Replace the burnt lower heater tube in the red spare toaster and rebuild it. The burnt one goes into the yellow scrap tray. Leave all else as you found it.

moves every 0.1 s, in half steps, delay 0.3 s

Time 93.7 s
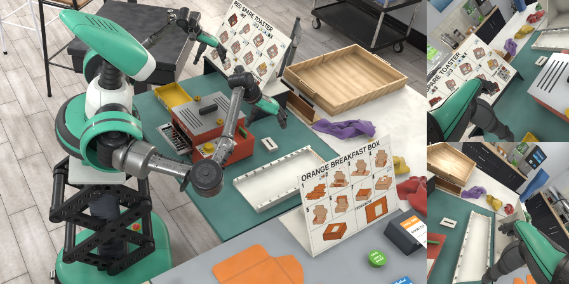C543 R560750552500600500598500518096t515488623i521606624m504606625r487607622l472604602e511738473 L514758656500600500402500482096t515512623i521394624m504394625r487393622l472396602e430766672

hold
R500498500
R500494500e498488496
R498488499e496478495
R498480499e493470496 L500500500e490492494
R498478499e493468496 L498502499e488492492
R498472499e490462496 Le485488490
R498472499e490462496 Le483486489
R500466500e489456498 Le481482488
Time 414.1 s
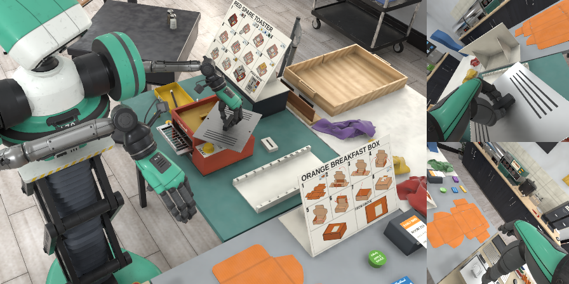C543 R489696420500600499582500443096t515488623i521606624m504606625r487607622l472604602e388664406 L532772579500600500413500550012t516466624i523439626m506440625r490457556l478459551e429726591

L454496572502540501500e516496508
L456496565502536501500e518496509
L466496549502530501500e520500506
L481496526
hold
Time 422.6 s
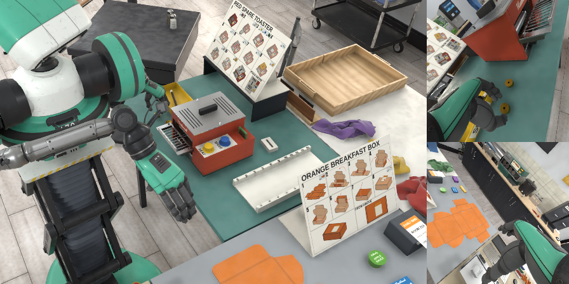C543 R489697420500600499582500443096t515488623i521606624m504606625r487607622l472604602e388664406 L458815646500600500401500513036t515479625i523428626m506428626r490460566l479461559e429743574

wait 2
L499512502
L498526503
L500532504
L501528503t500498500i500501500m500501500
L500520500i500502500m500502500
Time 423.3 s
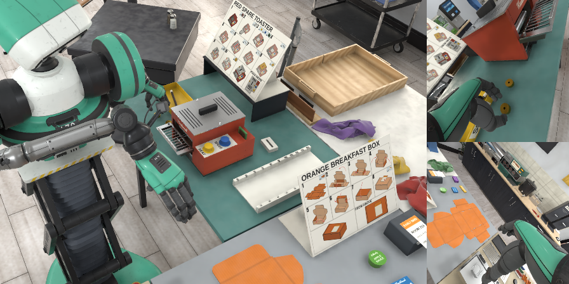C543 R489697419500600499582500443096t515488623i521606624m504606625r487607622l472604602e388664406 L459816646500600500401500513036t515479625i523428626m506428626r490460566l479461559e430743575

L498514499
hold
hold
L500500500
Lt500495500i500506500m500506500
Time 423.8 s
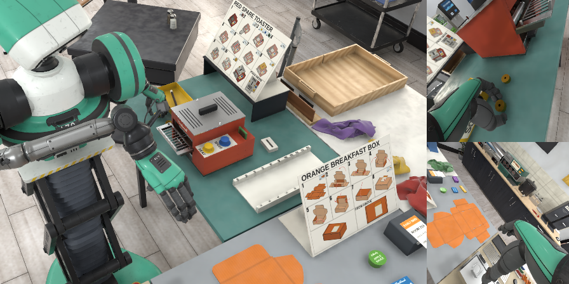C543 R489697420500600499582500443096t515488623i521606624m504606625r487607622l472604602e388664406 L458823647500600500401500514033t515477625i523429626m506429626r490460566l479461559e432741578

hold
Lt500495500i500506500m500506500
Lt500495500i500506500m500506500
Lt500500499i500501500m500506500
Lt500497499i500503499m500502499
Lt501490497i499505498m500503497r500500499l500500499
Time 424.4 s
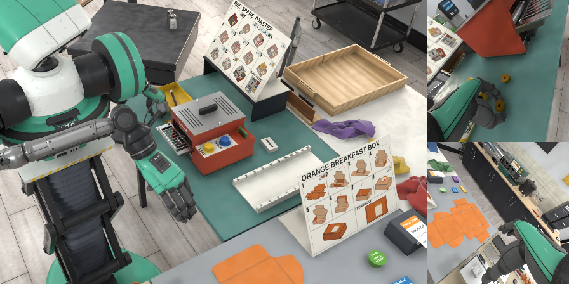C543 R489697420500600499582500443096t515488623i521606624m504606625r487607622l472604602e388664406 L459823647500600500401500514023t515473625i524435626m506435626r490460566l479461559e433741578

Lt501484496i499507498m500504497r500500497l501500497
Lt501488497i499505498m500504498
Lr500500497
Li499506498r500500497l500500498
Ll500500498
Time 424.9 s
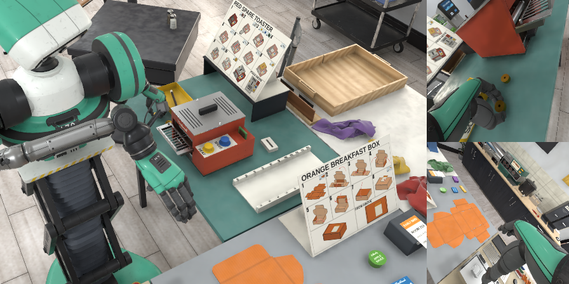C543 R489697420500600499582500443096t515488623i521606624m504606625r487607622l472604602e388664406 L459823647500600500401500514020t515472624i524437626m507438625r490460564l479461558e433741578

Lt502488497r500500497l500499498
L500496500m499505498r500500497l500499498
L500480500i499507498l500499498
L503464499500498500500r500499498l500499498
L511458498500492500500t502487497l500499498
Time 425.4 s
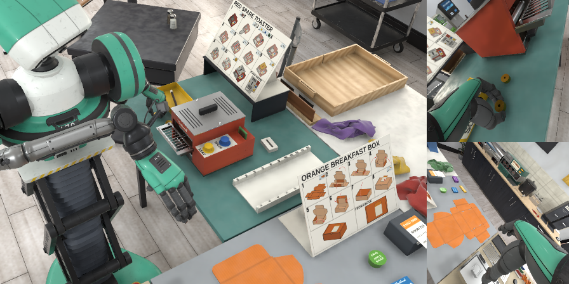C543 R489697420500600499582500443096t515488623i521606624m504606625r487607622l472604602e388664406 L459823647500600500401500514020t515472624i524437625m507438625r491460560l479460554e433741578

L521460497500484500500
L535460497500472500500r499499499
L547456497498464499500e506530454
L551454495498460499500t501486496i499508498m500505498r499499499e523534449
L551454495500460500500r500498499e532534449
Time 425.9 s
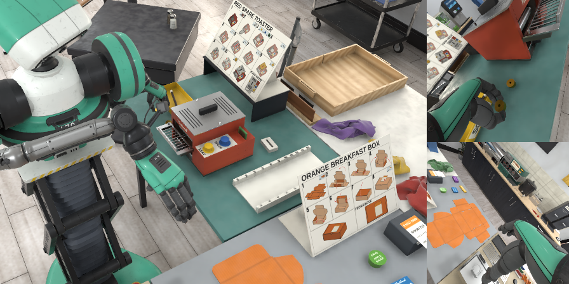C543 R489697420500600499582500443096t515488623i521606624m504606625r487607622l472604602e388664406 L461815647500600500400500508019t515472624i524436625m506438625r491459557l478459551e429744573

L550454492500460500500e535530449
L547454490500460500500e535526453
L546454487500460500500e534522455
L546454484500460500500e531518456
L545454481500460500500e532516457
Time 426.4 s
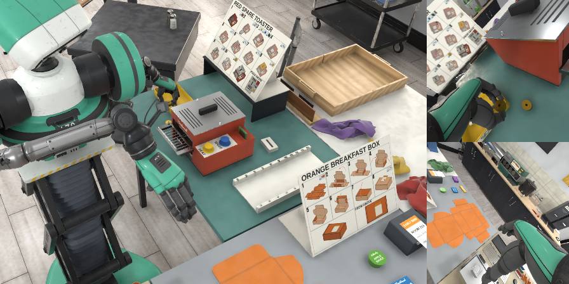C543 R489697420500600499582500443096t515488623i521606624m504606625r487607622l472604602e388664406 L473804645500600500403500475019t515471624i524436626m506438625r490457556l478458551e434752561

L543454480500460500500e547516456
L543454478499460502500e554514456
L542454475499460502500
L539454473499460502500
L537456472500460500500
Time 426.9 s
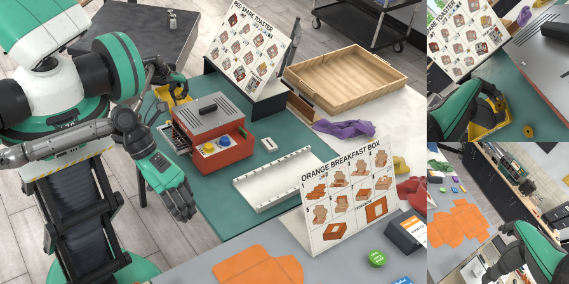C543 R489697420500600499582500443096t515488623i521606624m504606625r487607622l472604602e388664406 L484793641501600500418501443019t515471624i524436626m506438625r490457556l478458551e443756549

L538454470500462500500
L539454465500462500500
L535460463499462502500
L532470461499460502500
L532482461499460502500t502486496i498509497
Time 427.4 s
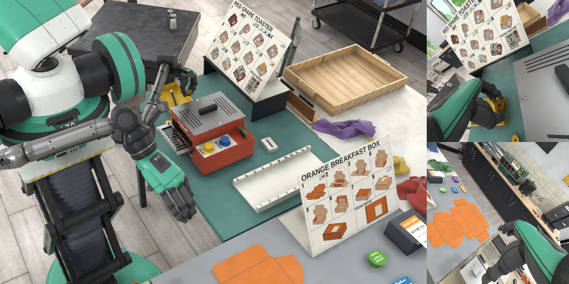C543 R489697420500600499582500443096t515488623i521606624m504606625r487607622l472604602e388664406 L493781634500600500443500418019t515471624i524436626m506438625r490457556l478458551e455758539

L530492460500464500500
L519498474500478500500
hold
L500498500499498502500
hold
